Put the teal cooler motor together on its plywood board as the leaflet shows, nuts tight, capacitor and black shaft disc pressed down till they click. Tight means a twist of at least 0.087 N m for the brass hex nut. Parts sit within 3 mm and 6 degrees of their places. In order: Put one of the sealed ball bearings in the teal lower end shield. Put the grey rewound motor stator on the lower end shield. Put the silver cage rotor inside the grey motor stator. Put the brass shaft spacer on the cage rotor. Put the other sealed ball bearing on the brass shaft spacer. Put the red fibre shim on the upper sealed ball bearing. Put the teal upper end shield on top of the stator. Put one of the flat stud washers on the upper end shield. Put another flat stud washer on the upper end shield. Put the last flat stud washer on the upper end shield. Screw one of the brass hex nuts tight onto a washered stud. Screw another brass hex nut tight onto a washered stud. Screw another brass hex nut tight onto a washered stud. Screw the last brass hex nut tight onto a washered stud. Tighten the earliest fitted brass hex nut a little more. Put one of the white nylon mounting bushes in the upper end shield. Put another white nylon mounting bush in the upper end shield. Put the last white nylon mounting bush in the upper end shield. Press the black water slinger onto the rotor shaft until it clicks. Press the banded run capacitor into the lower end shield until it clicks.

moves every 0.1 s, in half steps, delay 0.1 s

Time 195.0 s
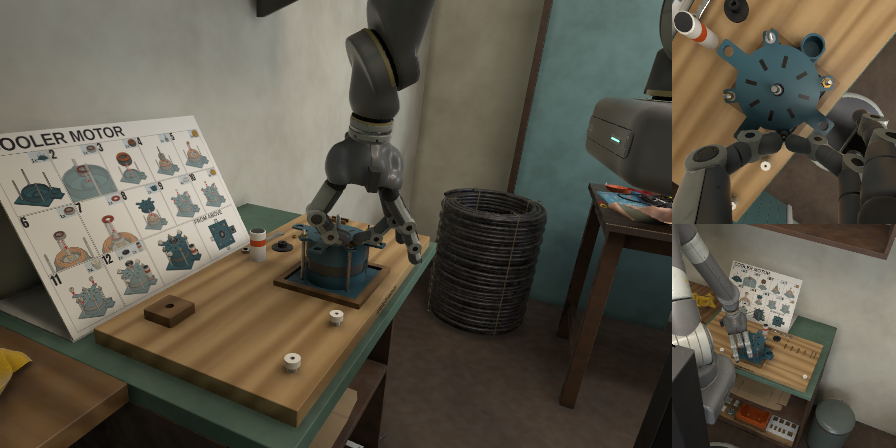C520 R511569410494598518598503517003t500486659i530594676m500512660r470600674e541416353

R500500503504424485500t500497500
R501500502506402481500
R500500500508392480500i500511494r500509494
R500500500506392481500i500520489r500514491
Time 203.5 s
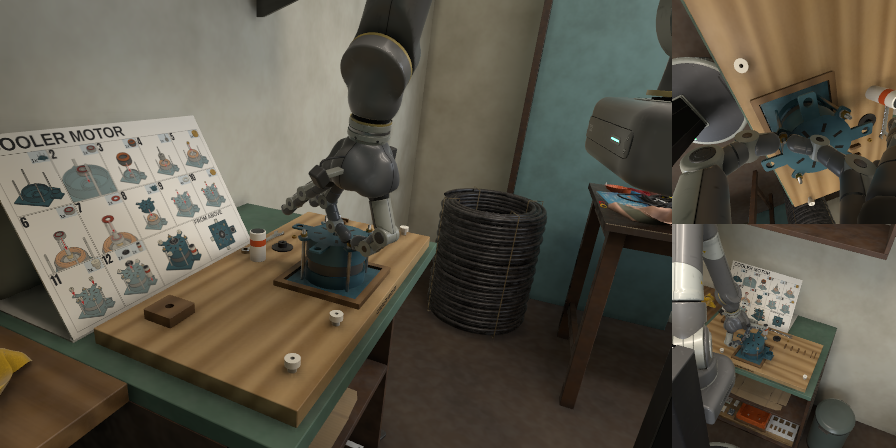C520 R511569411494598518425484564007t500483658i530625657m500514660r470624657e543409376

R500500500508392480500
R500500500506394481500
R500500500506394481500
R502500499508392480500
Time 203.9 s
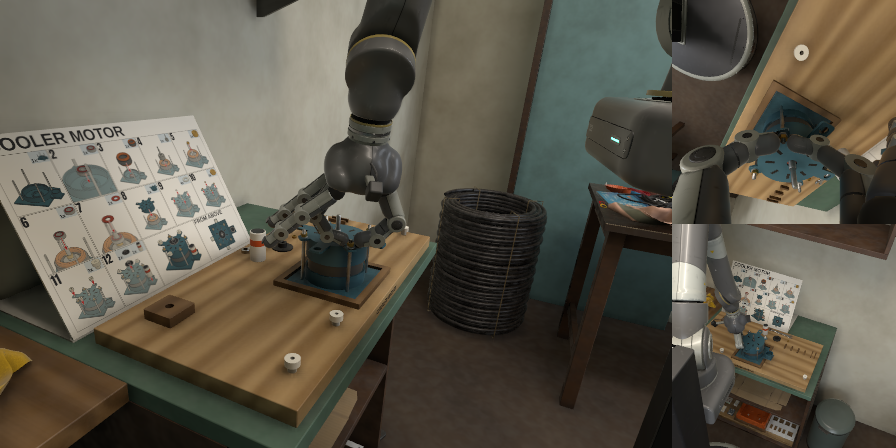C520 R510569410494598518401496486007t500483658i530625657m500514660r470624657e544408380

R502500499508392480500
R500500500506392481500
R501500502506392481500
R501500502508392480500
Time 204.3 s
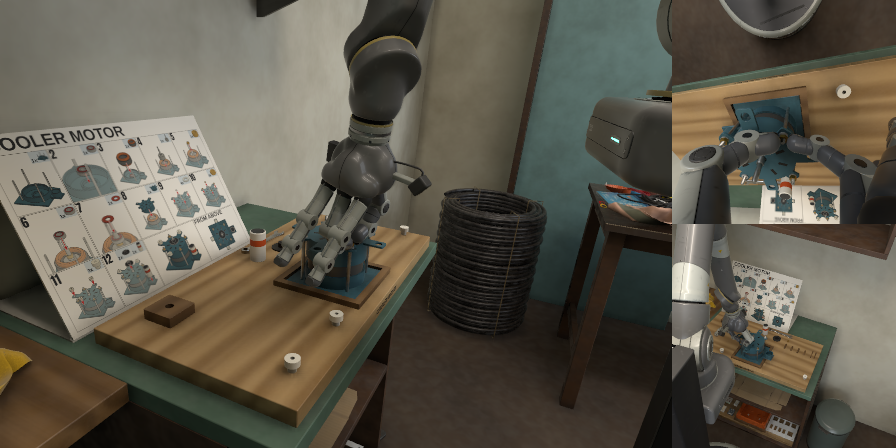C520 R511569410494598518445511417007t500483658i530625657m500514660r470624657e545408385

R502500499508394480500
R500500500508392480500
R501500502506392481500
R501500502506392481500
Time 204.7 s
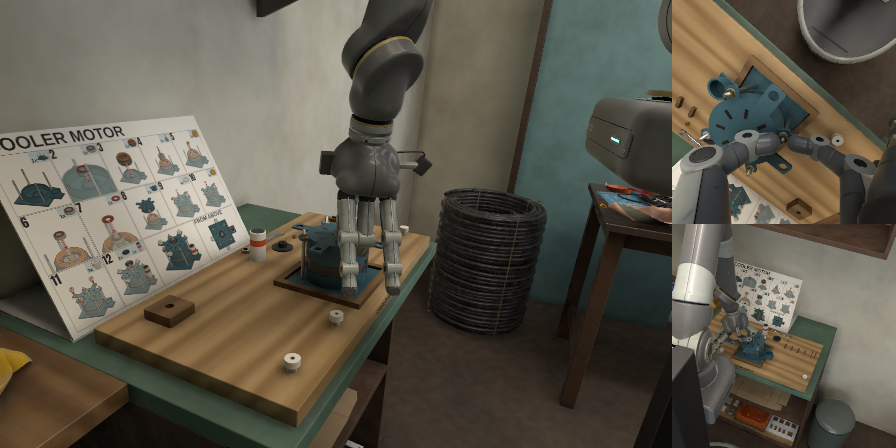C520 R511569410494598518527519406007t500483658i530625657m500514660r470624657e546408392

R500500500506400481500
R500500500503440488500
R500500500500480497500
R500500500500498500500
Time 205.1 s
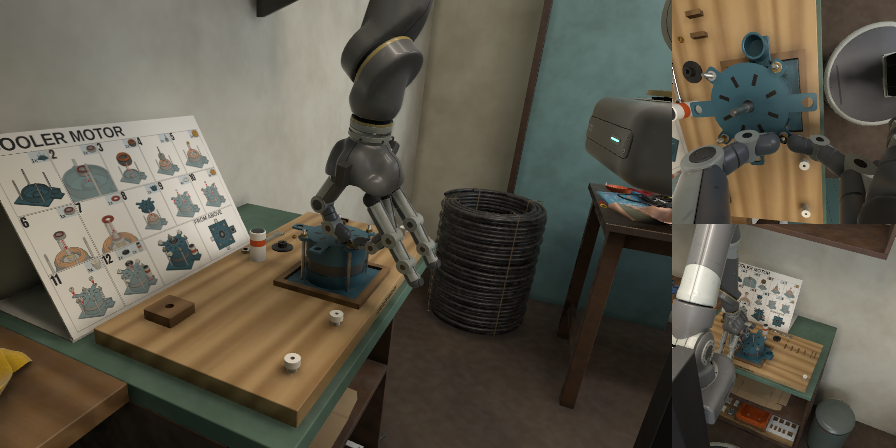C520 R511569410494598518583515446007t500483658i530625657m500514660r470624657e548408399

hold
hold
R500498500t500504500m500496500
R499498498501502502500t500505500m500495500
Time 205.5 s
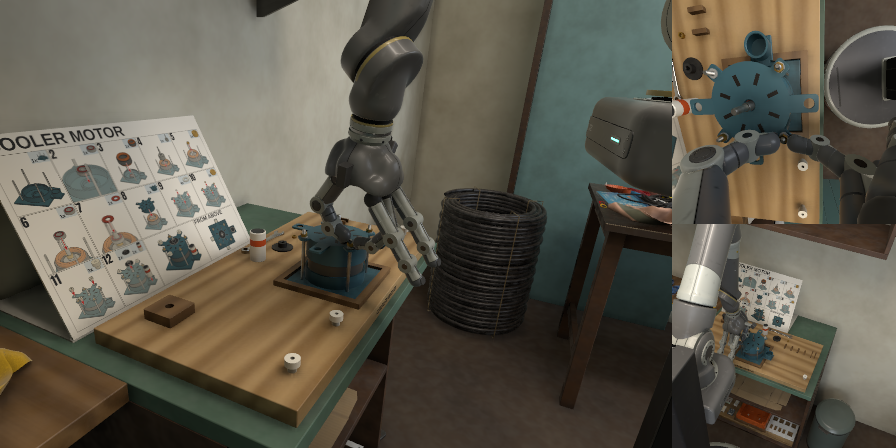C520 R511569411494598518583515447007t500483658i530625657m500514660r470624657e548408399

R502498499500512503500t500505500
R500500500498528504500t500500499m500499499
R500502500495560511500t500503497i500496503m500494496r500498501
R500502500494592516500t500506495i500493506m500489493r500494505
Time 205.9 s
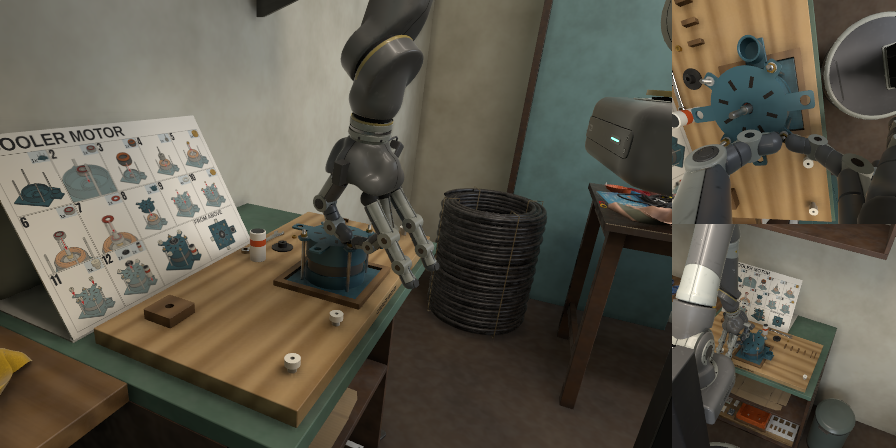C520 R511569410494598518573516434003t500485659i530625657m500512660r470624657e548408399

R499500498494606519500t500508495i500493506m500487492r500493506
R500500500495610521500i500492506r500492506
R500500500493612522500i500492506m500487492r500492506
R500500500492612520500t500508495i500492506r500492506
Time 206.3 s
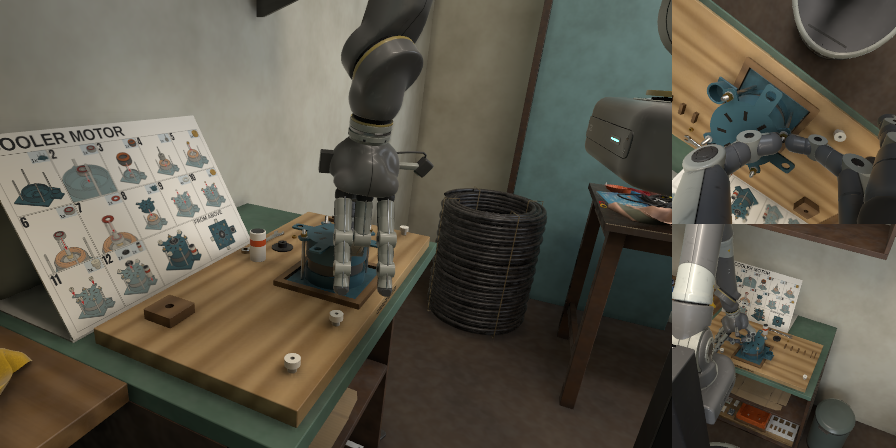C520 R511569410494598518499518402003t500485658i530616664m500511660r470615665e546407391

R500500500492612520500i500492505r500492505
R500500500492612520500i500492505r500492505
R500500500492612520500i500492505r500493505
R501500502495610521500i500492505r500492504
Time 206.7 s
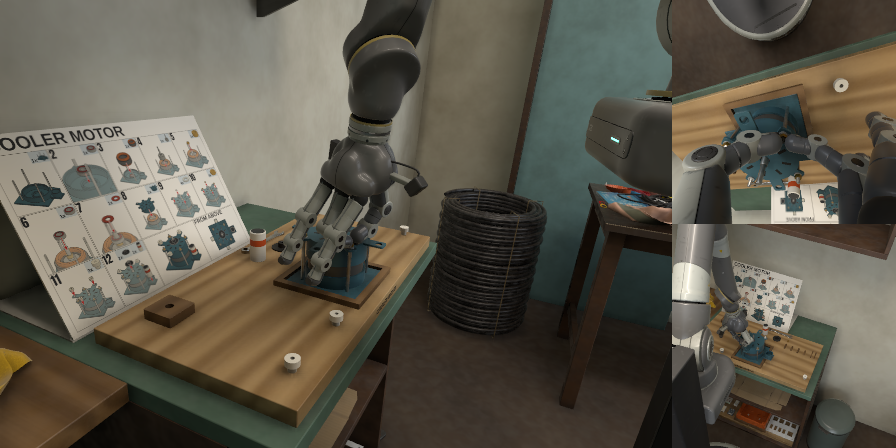C520 R511569410494598518422506438003t500485658i530606670m500511660r470606671e545408385

R500500500495610521500i500491504r500495502
R500500500492610520500t500508496i500494503m500486492r500500499
R501500502492610520500i500495502r500497501
R501500502493612522500r500494503
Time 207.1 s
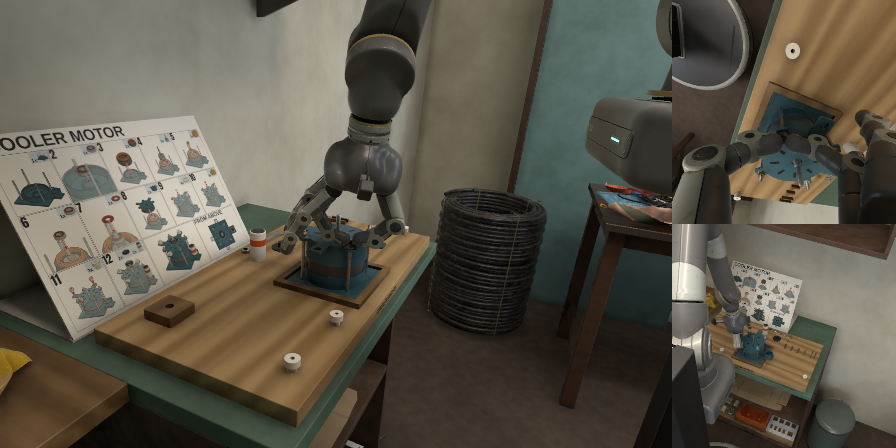C520 R511569410494598518402491519003t500486657i530597675m500512661r470601673e544408379

R501500502493612522500
R501500502492610520500
R501500502492610520500
R501502502495610521500
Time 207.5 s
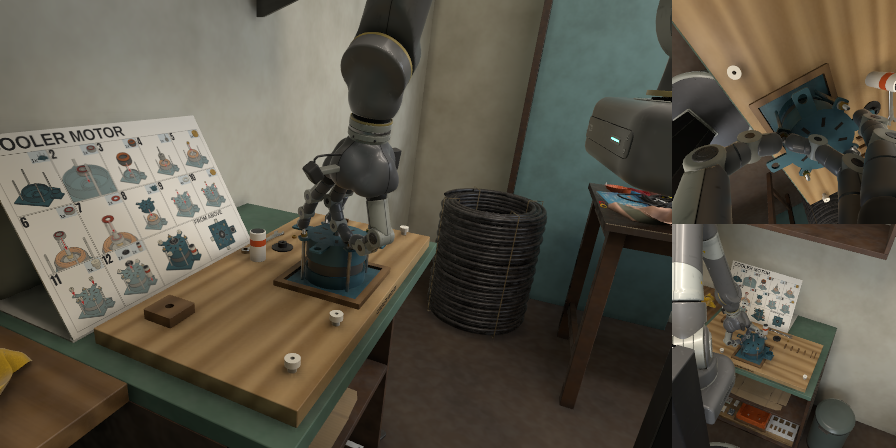C520 R511569411494598518453482586002t500486658i530595676m500512661r470595676e543409375

R501502502495610521500
R501502502492610520500
R503502500492612520500
R503502500494612519500
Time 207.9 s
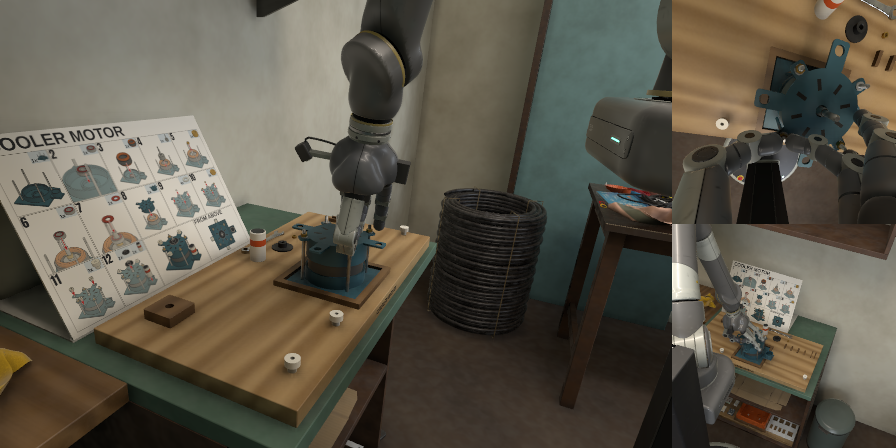C520 R511569411494598518538486591002t500486658i530595676m500512661r470595676e542411369

R502502499495612521500
R502502499493610522500
R502502499492610520500
R502502499494612519500
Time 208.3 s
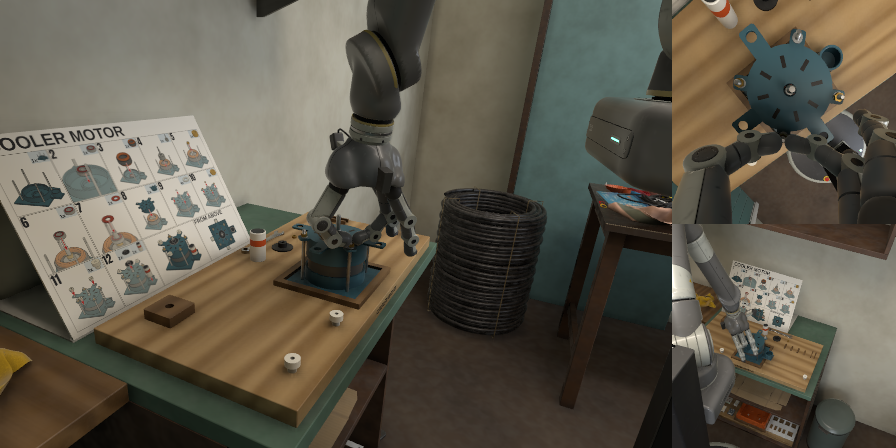C520 R511569411494598518595501530002t500485658i530595676m500511660r470595676e541414359

R500502500494612519500
R500502500494604519500e494530450
R500502500497566512500
R498502501499524506500
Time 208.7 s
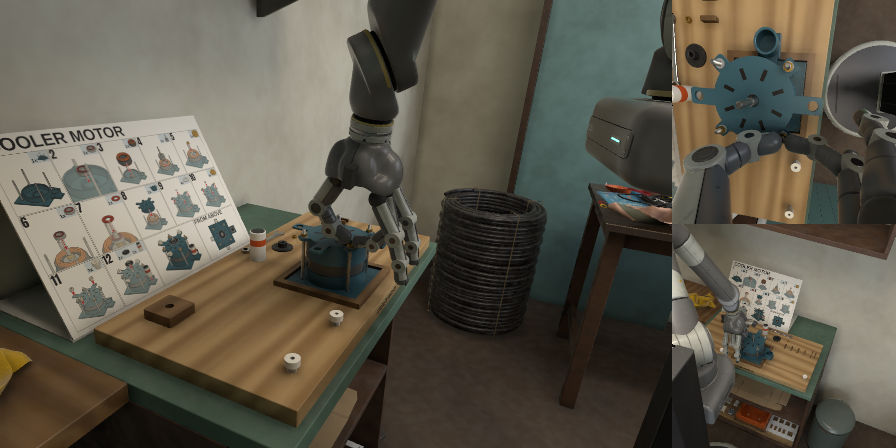C520 R511569410494598518587514453002t500485659i530595676m500511660r470595676e539420346

hold
hold
R500500500500500500500
hold
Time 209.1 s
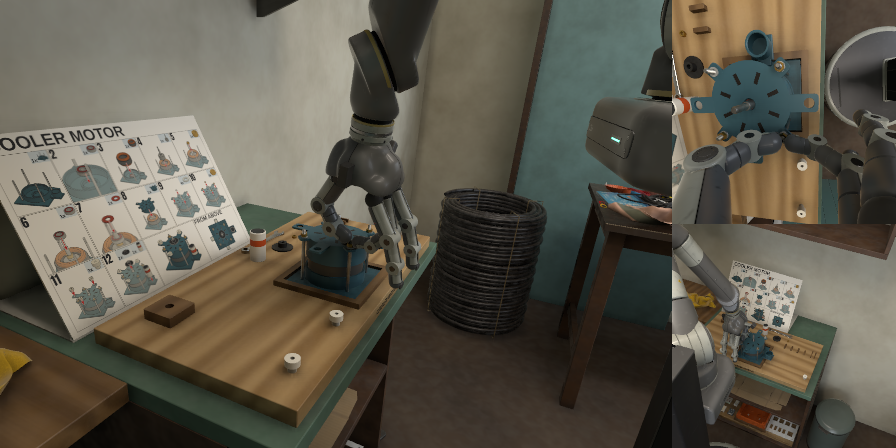C520 R511569410493598518584515448002t500485659i530595676m500511660r470595676e539421345

hold
hold
R498502501502496499500t500508495m500488493
R500502500500490497500t500504498m500495497
R500502500501472494500t500499500m500500501
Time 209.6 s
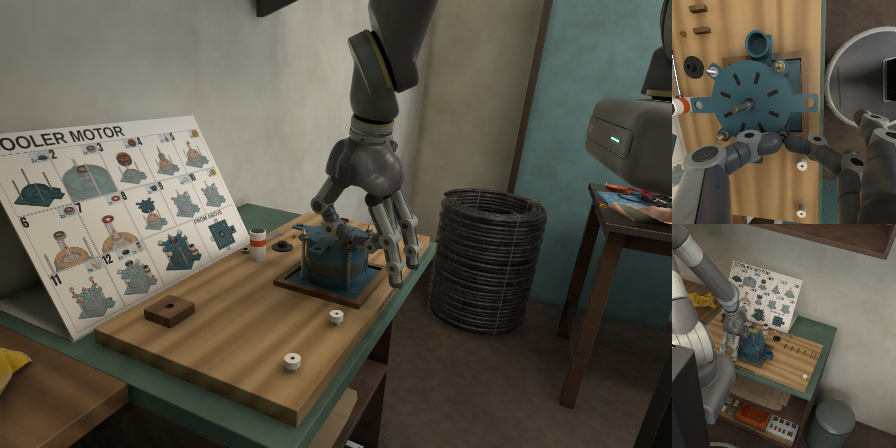C520 R511569410494598518584515448002t500485659i530595676m500511660r470595676e539421345

R500502503503450490500t500498500m500502500
R501502502505422487500t500497500m500503500
R500502500506400481500
R501500502508390480500
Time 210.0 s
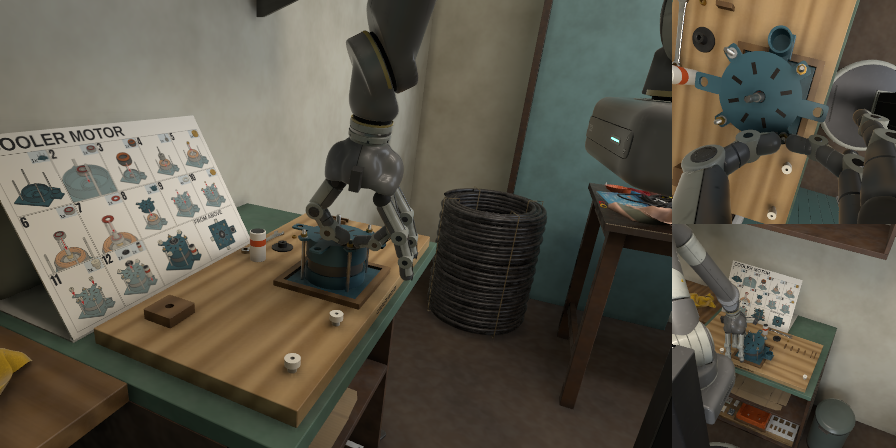C520 R511569410494598518598509484006t500484659i530595676m500512660r470595676e540418350

R500498500506388481500i500502499r500502499
R500498500505388479500i500515492r500515492
R498500501507390478500t500501499i500517491r500522487
R498500501508390480500i500516490r500522486
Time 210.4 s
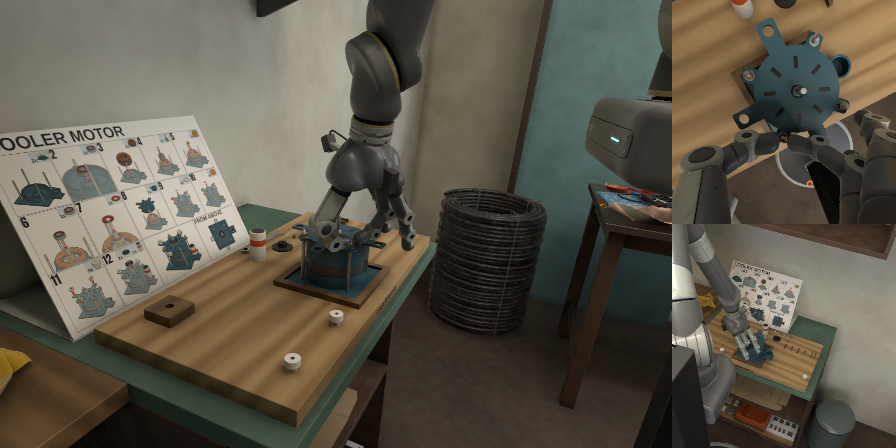C520 R511569411494598518577493564008t500482658i530599674m500514660r470599675e541413362

R500500500506390481500i500515489r500514490
R501498502505390479500i500513490r500509493
R500498500507390478500
R499500498508390480500r500503497
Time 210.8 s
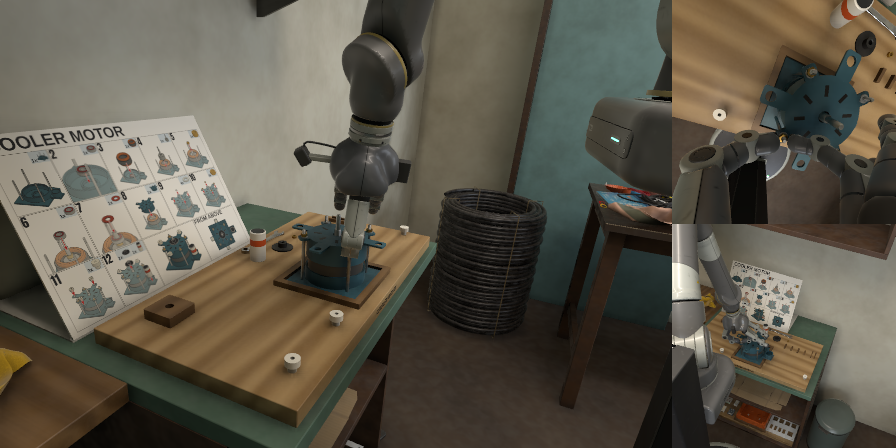C520 R511569411494598518500482598008t500483658i530620661m500514660r470621660e542410370

R499500498508390480500r500503497
R500500500507392478500i500501499
R500500500505392479500r500504496
R500500500505390479500
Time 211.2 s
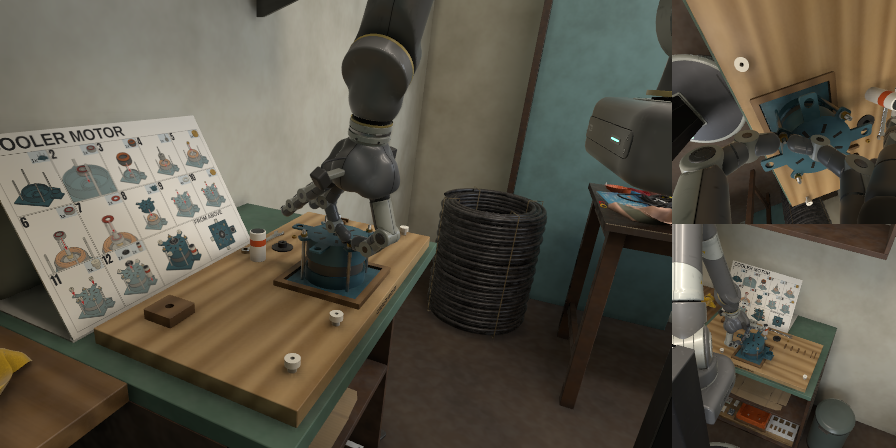C520 R511569411494598519424483563008t500483658i530624658m500514660r470621660e543409374

R501500502508390480500
R500500500508390480500r500503497
R500500497507390478500
R500500500507390478500
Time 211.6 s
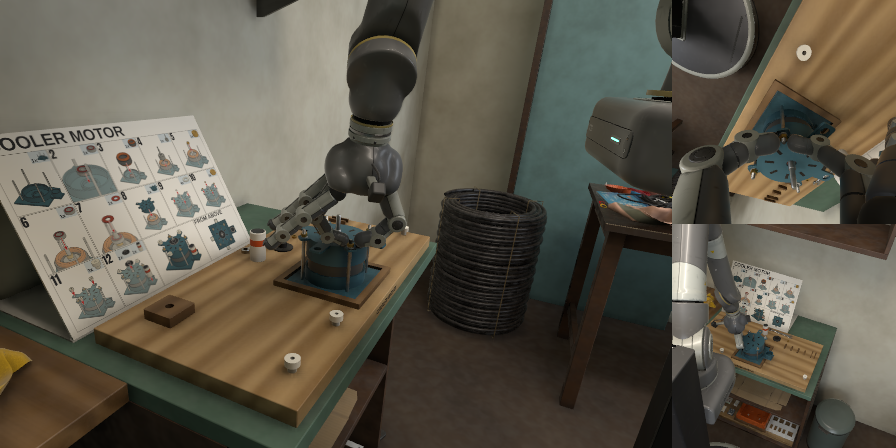C520 R511569410494598518402497482008t500483658i530625657m500514660r470621660e544409380

R500500500506392481500
R500500500506390481500r500503497
R502500499508390480500
R501500502508392480500
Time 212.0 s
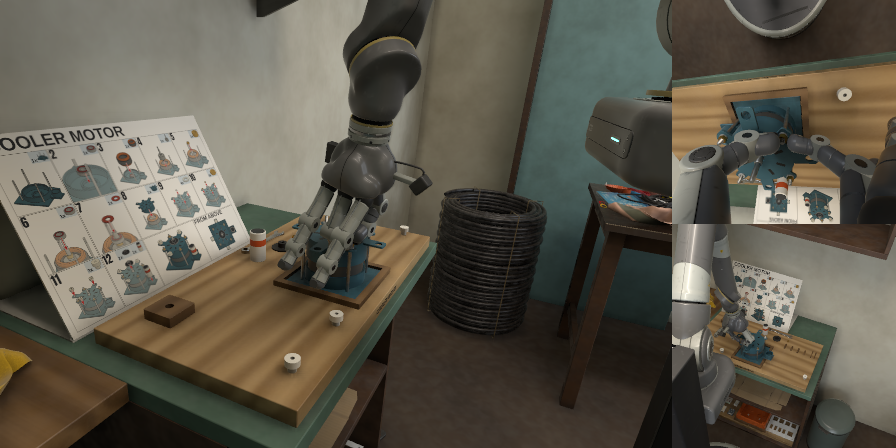C520 R511569410494598518450512414008t500483658i530625657m500514660r470620661e545408386

R500500500508390480500r500503497
R501500502508390480500
R503500500508390480500r500503497
R500500500505392479500r500503497
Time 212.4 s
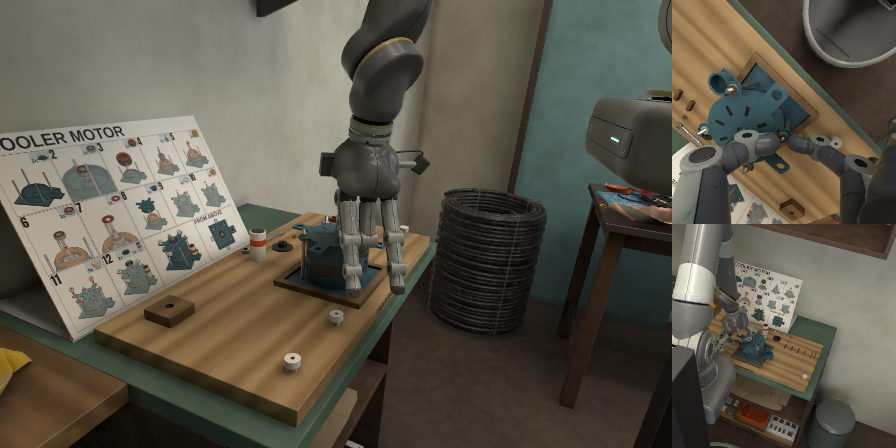C520 R511569410494598518534519408008t500483658i530625657m500514660r470619662e546408392

R500500500506400481500r500503497
R501500502505436489500r500503497
hold
R499500498500498500500r500505496
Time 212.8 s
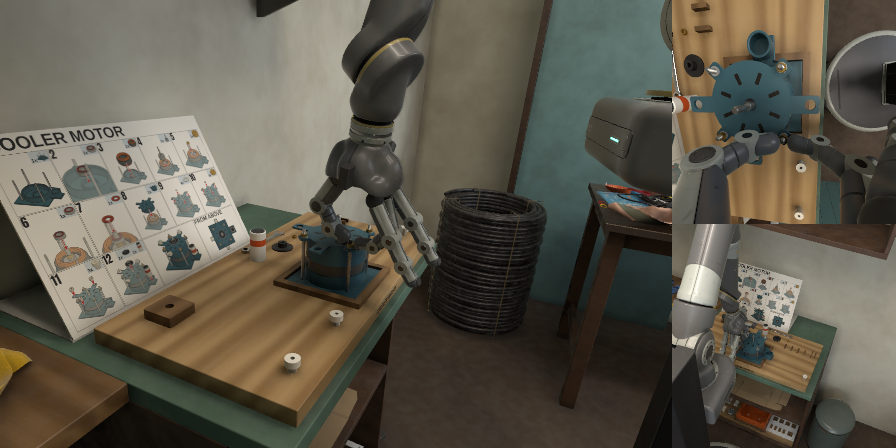C520 R511569411494598518587514452008t500483658i530625657m500514660r470616664e548408399

hold
hold
R500498500t500503500m500497500r500506494
R500498500499502498500t500505500m500495500
